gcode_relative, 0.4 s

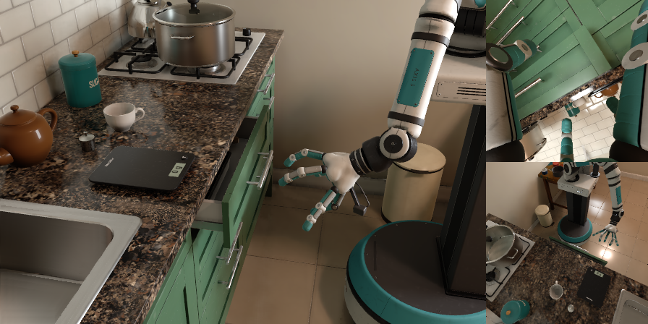R 462 516 113, 82 0 -58, 58 0 82, 124, tips 0 -70 147, 109 -35 133, 41 56 146, -42 57 147, -113 -36 129. Camera 376 1493 788, 19 -83 -52, -98 -22 -1

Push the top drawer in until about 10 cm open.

M2
